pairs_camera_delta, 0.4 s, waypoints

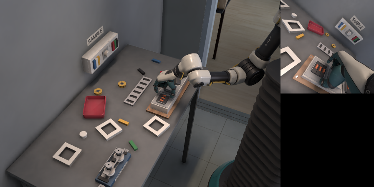R 110 -3 1420, 0 73 68, -89 -31 34, 39, tips 15 10 124, 15 84 125, 7 43 74, -10 40 66, -21 39 59. Base. Camera 1042, 0 -73 -68

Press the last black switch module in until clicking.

position x=-31 y=-12 z=+9 rotation rx=+0.0 ry=+0.0 rz=-0.1 grip=+1 thumb thumb_x=+0 thumb_y=+0 thumb_z=+0 index index_x=+0 index_y=+0 index_z=+0 middle middle_x=+0 middle_y=+0 middle_z=+0 ring ring_x=+0 ring_y=+0 ring_z=+0 little little_x=+0 little_y=+1 little_z=-1 | base forward=+0 left=+0 turn_left=+0.0
